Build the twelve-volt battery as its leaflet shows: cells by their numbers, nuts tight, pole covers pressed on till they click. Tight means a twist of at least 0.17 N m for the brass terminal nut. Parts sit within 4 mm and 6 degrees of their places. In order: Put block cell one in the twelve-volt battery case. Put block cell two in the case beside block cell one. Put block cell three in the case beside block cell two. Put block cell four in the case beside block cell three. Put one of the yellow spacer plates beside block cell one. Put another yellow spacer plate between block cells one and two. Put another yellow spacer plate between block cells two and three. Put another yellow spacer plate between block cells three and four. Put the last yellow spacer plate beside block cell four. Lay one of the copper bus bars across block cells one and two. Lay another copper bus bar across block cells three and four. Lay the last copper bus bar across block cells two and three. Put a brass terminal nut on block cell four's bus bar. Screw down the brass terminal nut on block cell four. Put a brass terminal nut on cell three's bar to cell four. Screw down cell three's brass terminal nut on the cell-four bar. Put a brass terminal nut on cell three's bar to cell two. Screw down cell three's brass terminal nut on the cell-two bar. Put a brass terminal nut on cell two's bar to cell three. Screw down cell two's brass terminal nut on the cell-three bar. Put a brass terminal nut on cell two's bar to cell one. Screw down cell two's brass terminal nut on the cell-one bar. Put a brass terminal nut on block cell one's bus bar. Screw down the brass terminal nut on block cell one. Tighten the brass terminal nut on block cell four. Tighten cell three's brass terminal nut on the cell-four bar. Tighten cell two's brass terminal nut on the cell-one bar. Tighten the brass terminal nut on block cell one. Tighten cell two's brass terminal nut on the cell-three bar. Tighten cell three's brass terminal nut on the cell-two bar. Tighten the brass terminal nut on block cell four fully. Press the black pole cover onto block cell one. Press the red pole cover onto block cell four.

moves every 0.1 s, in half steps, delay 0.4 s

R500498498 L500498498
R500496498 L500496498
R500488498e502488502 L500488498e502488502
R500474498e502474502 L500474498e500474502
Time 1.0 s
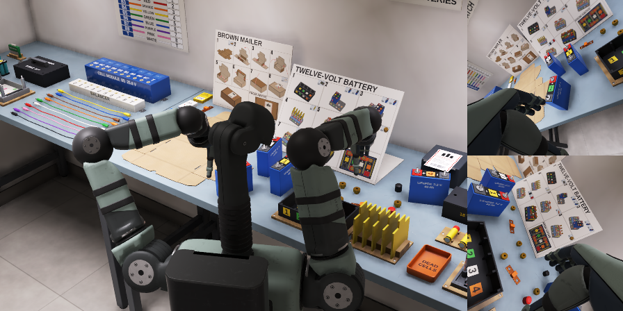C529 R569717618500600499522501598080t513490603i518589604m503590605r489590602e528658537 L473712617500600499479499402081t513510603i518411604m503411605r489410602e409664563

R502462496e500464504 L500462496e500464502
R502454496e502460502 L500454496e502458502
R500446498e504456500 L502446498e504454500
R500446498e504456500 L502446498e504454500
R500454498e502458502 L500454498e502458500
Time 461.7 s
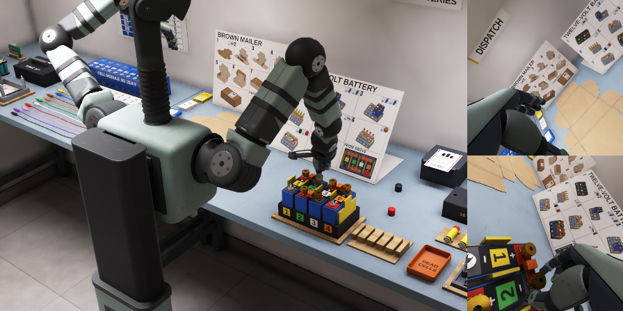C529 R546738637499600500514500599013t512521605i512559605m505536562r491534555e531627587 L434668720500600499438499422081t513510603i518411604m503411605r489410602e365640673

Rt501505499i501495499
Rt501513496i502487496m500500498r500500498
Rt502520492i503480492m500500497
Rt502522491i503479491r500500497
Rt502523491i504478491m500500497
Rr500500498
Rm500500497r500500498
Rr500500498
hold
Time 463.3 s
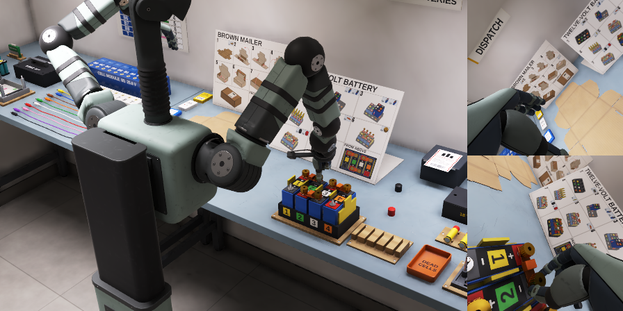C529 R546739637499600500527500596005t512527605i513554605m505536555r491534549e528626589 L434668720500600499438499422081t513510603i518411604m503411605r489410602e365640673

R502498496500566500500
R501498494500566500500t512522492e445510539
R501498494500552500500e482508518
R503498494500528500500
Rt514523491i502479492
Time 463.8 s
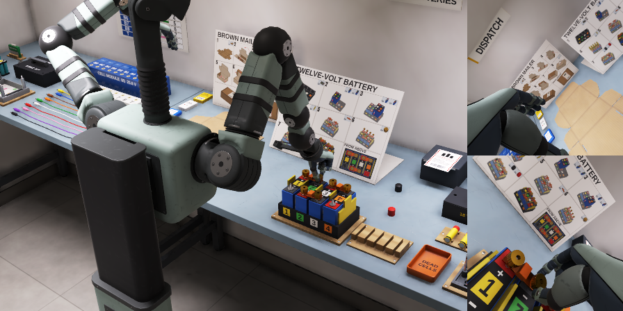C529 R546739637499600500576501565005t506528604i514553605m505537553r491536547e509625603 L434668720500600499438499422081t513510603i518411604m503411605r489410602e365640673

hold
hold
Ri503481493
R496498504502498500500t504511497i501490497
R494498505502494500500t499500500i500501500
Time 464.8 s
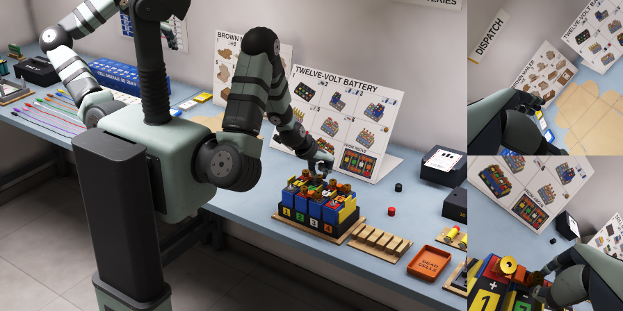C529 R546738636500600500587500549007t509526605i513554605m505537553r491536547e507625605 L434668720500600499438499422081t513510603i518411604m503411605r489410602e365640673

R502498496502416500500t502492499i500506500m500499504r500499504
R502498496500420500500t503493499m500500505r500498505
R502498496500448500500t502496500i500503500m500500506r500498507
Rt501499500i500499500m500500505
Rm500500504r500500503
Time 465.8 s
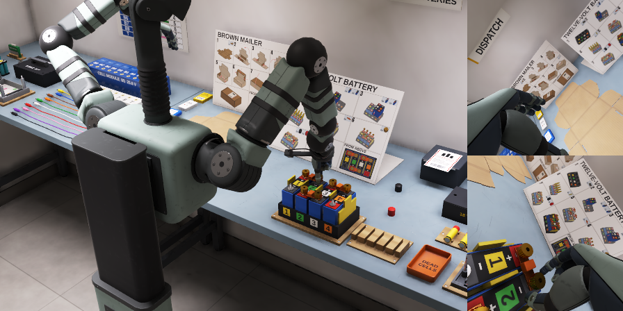C529 R545738637499600500526500597017t512518604i513560605m505537561r491534555e532627585 L434668720500600499438499422081t513510603i518411604m503411605r489410602e365640673

Ri500496500
R500500498t500504500i500496500
R500500498t500503500i500495500
Rt500503500i500501500
Rt500503500i500501500
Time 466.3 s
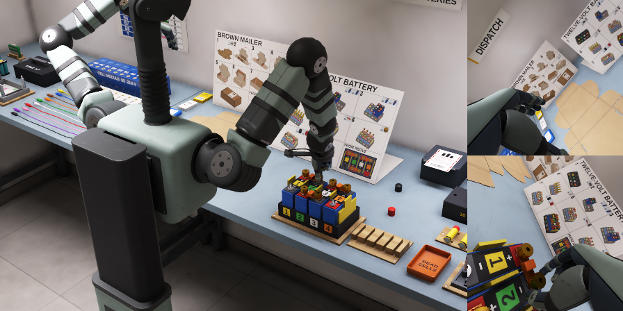C529 R546738637499600500526500597013t512521604i513557605m505536562r491533555e532627585 L434668720500600499438499422081t513510603i518411604m503411605r489410602e365640673

Ri501494499
Rt501511497i502485496m500500498r500501498
Rt502518493i503478492m500500497r500500497
Rt502520493i504478492
Rt502520493m500500497r500500498
Rr500500498
Ri500479491m500500497r500500498
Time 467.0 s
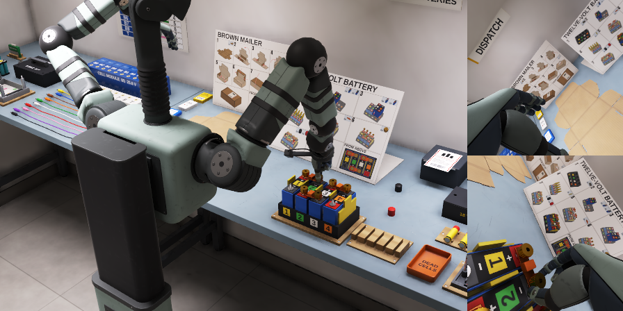C529 R546738637499600500526500597008t513525604i513555605m505536561r491534555e532627585 L434668720500600499438499422081t513510603i518411604m503411605r489410602e365640673

Rt502520492r500500498
hold
R502498498500514500500t503520492m500500498r500501498
R502498498500540500500
R502498498500558498500
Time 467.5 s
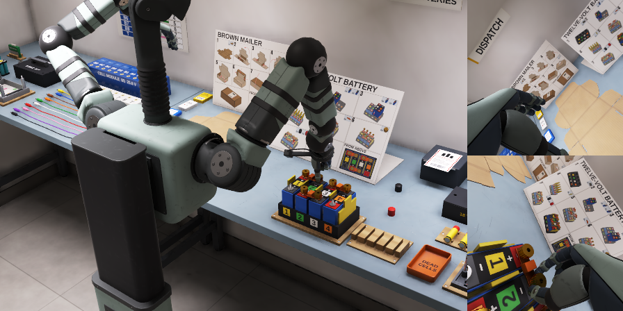C529 R545739637499600500526500597005t513526604i519552605m505537557r491534551e532627586 L434668720500600499438499422081t513510603i518411604m503411605r489410602e365640673

R502498498500566498500t505519493m500500498r500501498
R504498496502568498500
R506498495502568500500t509519493i498481492m500501498
R508498495500552500500
R508498495500528498500t505518493r500501499
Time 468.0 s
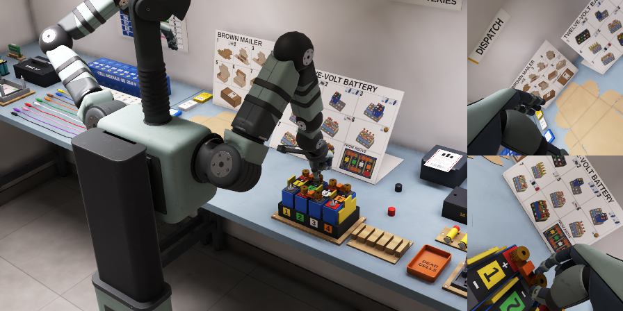C529 R545739637499600499559501581004t510527603i519551605m505537555r491535549e521624595 L434668720500600499438499422081t513510603i518411604m503411605r489410602e365640673

Ri493486493
hold
R506498495
Rt509516495i500486494m500500501r500500501
Rt503505499i500497499m500498503r500499504
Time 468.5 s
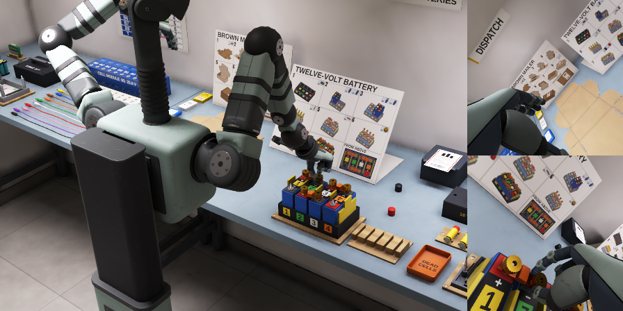C529 R545739637499600500584501554002t509528603i524547604m505538553r491536547e509625604 L434668720500600499438499422081t513510603i518411604m503411605r489410602e365640673

Rt502494501i499509502m500499505r500498506
Rt500491501i498513502m500498507r500499505
Rt500490501i498513501m500500506r500499505
Rt499492500i497509500m500501505r500499504
Rt500497500i499503500
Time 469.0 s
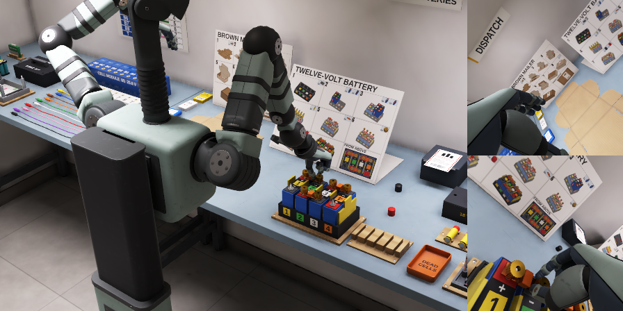C529 R545739638499600501584500554002t513527603i515549604m505536555r491535550e508625604 L434668720500600499438499422081t513510603i518411604m503411605r489410602e365640673

Ri499499500
R498498500500498500500t500501500
R500498496500494500500i500498500
R501498494500486500500
R502500496500478500500
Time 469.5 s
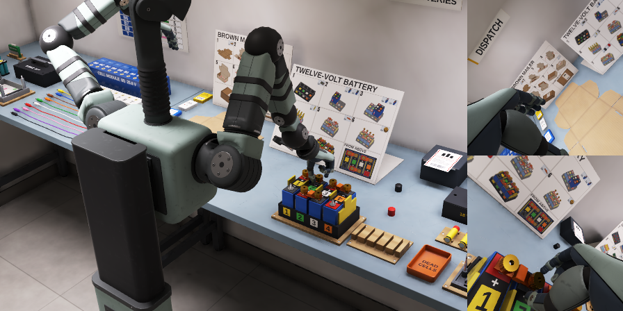C529 R546739637500600500584500554019t513518604i512562605m505537562r491534555e508625604 L434668720500600499438499422081t513510603i518411604m503411605r489410602e365640673

R502500498500462502500e542498474
R500500498500438502500e551500467
R500500496500420500500e570506453
R502498496502412500500
R502498496502412500500
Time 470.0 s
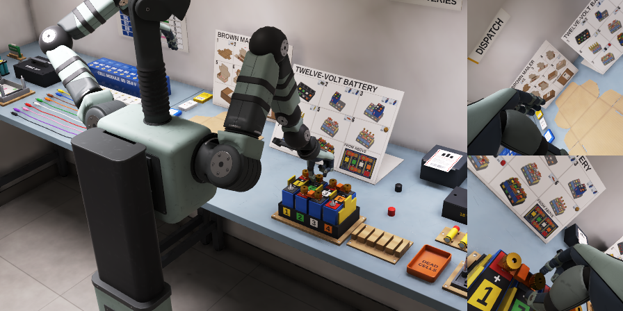C529 R546739637499600499573501568017t513518604i512560605m505537562r491534556e514624600 L434668720500600499438499422081t513510603i518411604m503411605r489410602e365640673

R502498498502438500500
R500498498502472500500
hold
hold
R498500498
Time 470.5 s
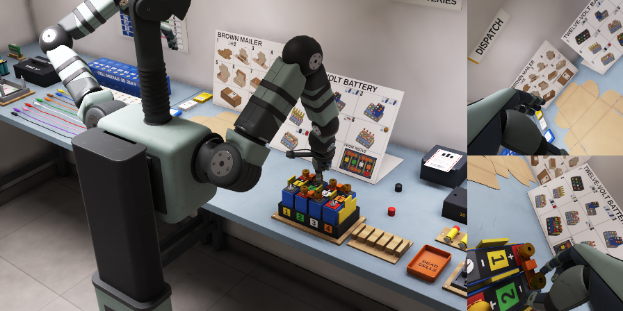C529 R546738637499600500512500599017t513518604i512560605m505537562r491534556e531627587 L435668720500600499438499422081t513510603i518411604m503411605r489410602e365640673

hold
Rt500502500i500497500
Rt500504500i500495500
R500500498i500495500
Rt500504500i500495500
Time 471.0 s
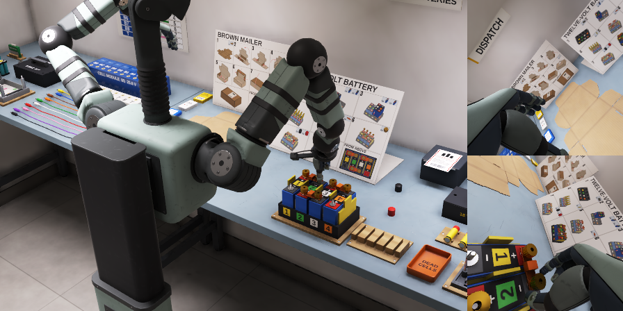C529 R546738637499600501509499600017t513518604i512560605m505537562r491534556e532628587 L434668720500600499438499422081t513510603i518411604m503411605r489410602e365640673

Rt500503500i500499500
Rt500503501
Rt500503500
Rt500504500
R500498498498510500500t500505498i501492498
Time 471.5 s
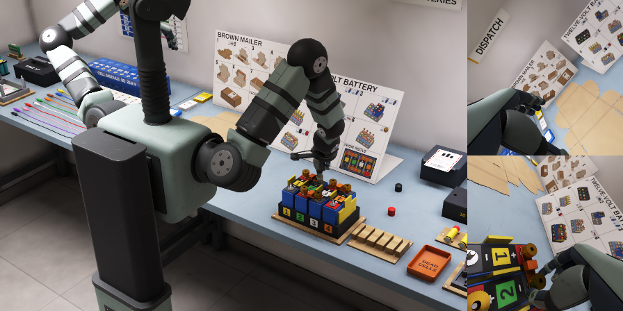C529 R546738637499600501509499600010t513523604i512556606m505537562r491534556e532628587 L434668720500600499438499422081t513510603i518411604m503411605r489410602e365640673

R500500498498532500500t501513496i502484495m500500497r500500498
R498500498500550500500t502520492i504477491
R498498498502558500500t502519493i503480492r500500497
R498498498500560500500t504519493i503480493m500500497e432490552
R498498498500560500500t506520493i503480492r500500498
R498498498500552498500m500500497r500500498
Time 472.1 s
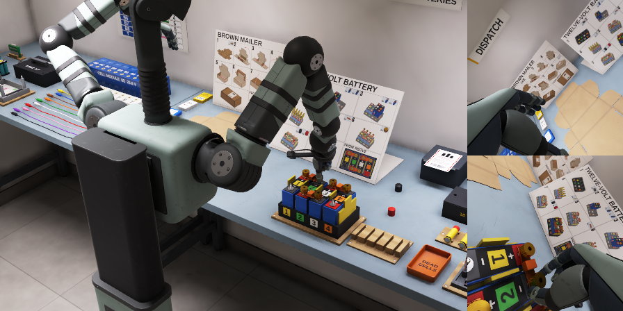C529 R546739637499600500529501596007t511526604i513554605m505537560r491534554e528626590 L434668720500600499438499422081t513510603i518411604m503411605r489410602e365640673

R500498498500528498500m500500497r500500498
hold
R500498496502502502500t509520493m500500498r500500498
Rm500500498r500501498
hold
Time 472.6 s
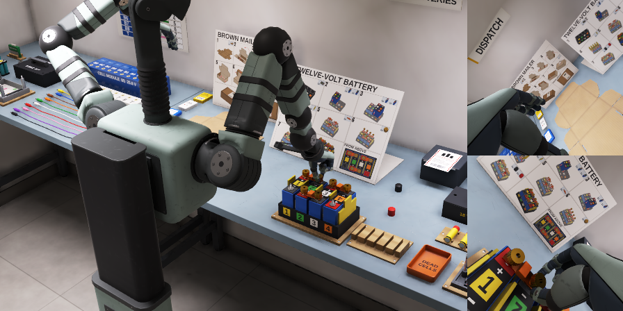C529 R546739637500600499568500573006t509527604i515553605m505537556r491534551e512625602 L434668720500600499438499422081t513510603i518411604m503411605r489410602e365640673

R498498498500498500500t506512496i501488496r500500499
R500498498500494500500t501502500i500498500m500500501r500499501
R500498496500490500500t500499500i500501500
R500498496500482500500
R500498496500466500500t500499500i500500499
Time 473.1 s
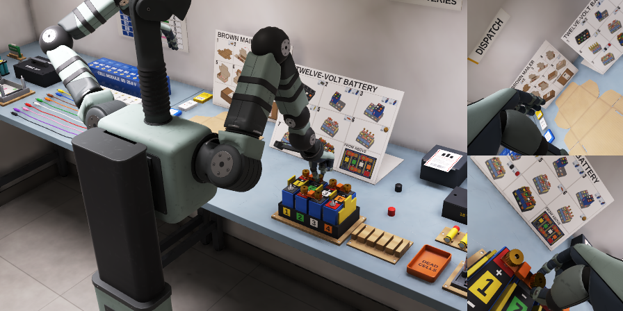C529 R546739637499600500568500573006t509527604i515553605m505537554r491535549e512625601 L434668720500600499438499422081t513510603i518411604m503411605r489410602e365640673

R502500498500442500500i500500499
R502500498500432500500t500496500i500503500
R502500496500446500500t500496499
R502498496500470500500i500503500
R500498498500488500500t501497500i499501500m500500503r500500502
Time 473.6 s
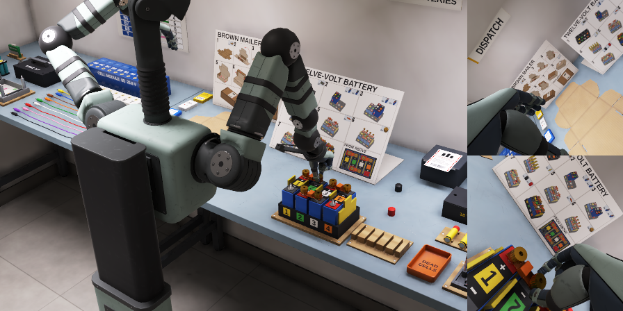C529 R545738637499600500546501589010t509524604i515556605m505537555r491534550e522625594 L434668720500600499438499422081t513510603i518411604m503411605r489410602e365640673

Rt503498501m500500505r500500504
Ri498500500m500500505r500500504
Rm500500504r500500503
Rt502502500m500500503r500500502
R500500498t501505500i499497500r500500502
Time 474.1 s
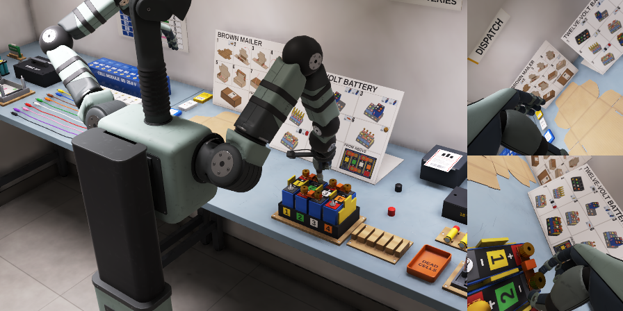C529 R546738637499600500520500598016t510519604i514559605m505537557r492533551e529627589 L434668720500600499438499422081t513510603i518411604m503411605r489410602e365640673

Rt501505500
Rt500505500i500496500
Rt500504500i500496500
Rt500499500i500496500
Rt501504499i501496499
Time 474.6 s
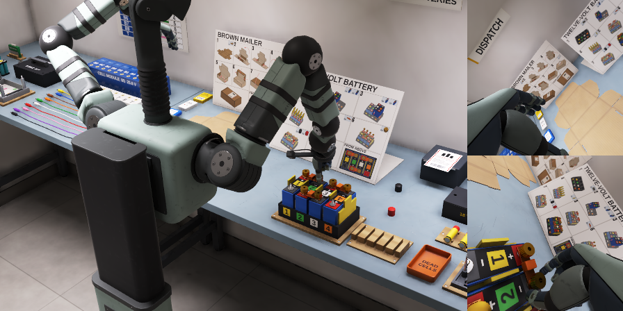C529 R546739637499600500520500598013t512522604i512558605m505537562r491533555e529627589 L434668720500600499438499422081t513510603i518411604m503411605r489410602e365640673

Rt501512497i502489497m500500498r500500498
Rt502519494i503483494m500500497
Rt502519493i503483494r500500497
Rt502520493i503481493m500500497
Rt502520492i503480492r500500498
Rm500500497r500500498
Rt503516495i503484495r500500498
Rt503515495m500500497r500500498
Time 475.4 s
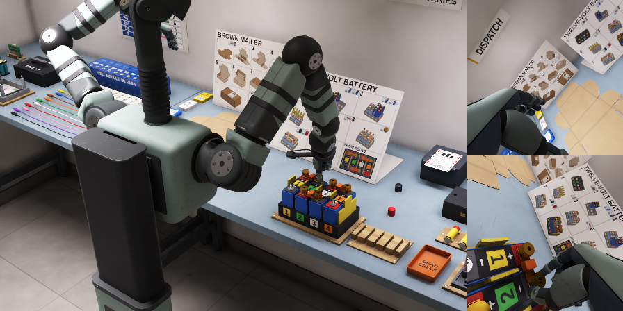C529 R546739637499600500520500598006t512526604i513554605m506537559r491534553e529627589 L434668720500600499438499422081t513510603i518411604m503411605r489410602e365640673

Rt503517494i503482494r500500498
R498498498500506500500t503520492i503480492m500500498r500501498
R496498498500528500500m500501498r500501498
R496498498500550500500
R498498498500558500500t505520493r500501498
R498498498500560498500
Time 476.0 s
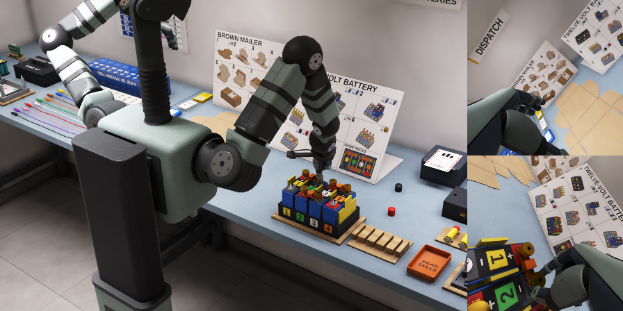C529 R546739637499600500522500598006t512526604i513554605m506537554r491534549e529627589 L434668720500600499438499422081t513510603i518411604m503411605r489410602e365640673

R498498498500562498500
R498498498502554500500
R500498498502532500500t509520493r500501500
hold
hold
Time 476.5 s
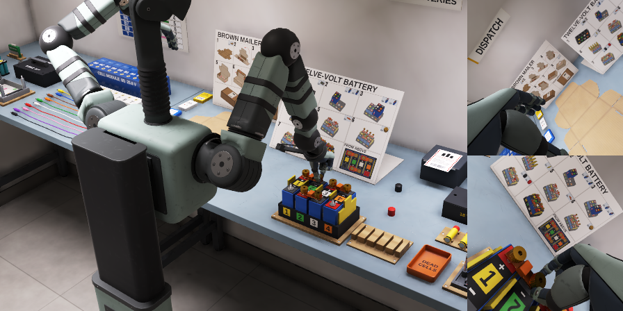C529 R546739637499600499567501575006t509527604i513553605m506538553r491535547e513625601 L434668720500600499438499422081t513510603i518411604m503411605r489410602e365640673

Rt511520492
Rt508514496i502488496
R500498496500496498500t501503499i500497499
R500498496500490500500t499500500i500501500
R502498496500482500500t500499500
